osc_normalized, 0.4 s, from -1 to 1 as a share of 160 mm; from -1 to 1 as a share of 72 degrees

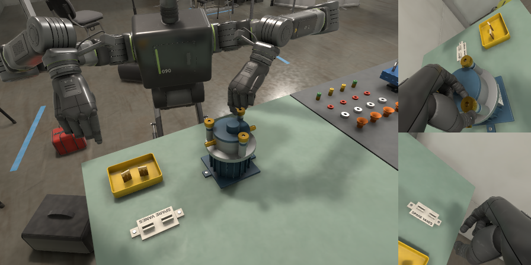R 564 -220 1050, 0 1 -100, 97 26 0, 7, tips 15 31 124, 15 63 125, 6 44 74, -10 40 66, -22 39 60. L 453 150 983, 1 1 -100, -54 84 1, 13, tips 15 -28 124, 16 -66 125, 6 -45 63, -10 -43 56, -22 -42 51. Base. Camera 1037 -51 1417, -76 10 -65, 17 98 -5

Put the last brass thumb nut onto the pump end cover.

[0.002, 0.000, -0.001, 0.000, 0.000, 0.000, 0.85, 0.000, 0.000, 0.000, 0.000, 0.000, 0.000, 0.000, 0.000, 0.000, 0.000, 0.000, 0.000, 0.000, 0.000, 0.000, 0.000, 0.003, 0.000, 0.003, 0.004, -0.629, 1.00, 0.000, 0.000, 0.000, 0.000, 0.000, 0.000, 0.000, 0.000, 0.000, 0.000, 0.000, 0.000, 0.000, 0.000, 0.000, 0.000, 0.000, 0.000]
